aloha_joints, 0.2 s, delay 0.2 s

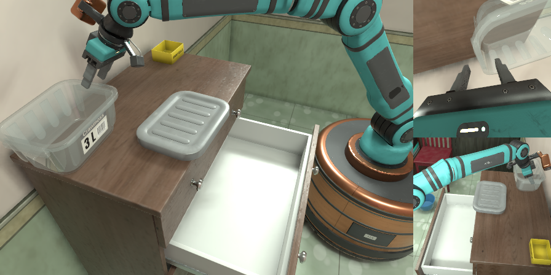R joints 9 36 54 -11 59 36, 1095 -205 452, 48 -24 -84, 63 76 14, 56. Camera 1082 500 816, -30 -69 -66, -92 39 1
[0.161, 0.627, 0.943, -0.193, 1.023, 0.630, 0.51]

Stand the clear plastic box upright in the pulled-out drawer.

[0.167, 0.657, 0.938, -0.192, 0.995, 0.629, 0.51]
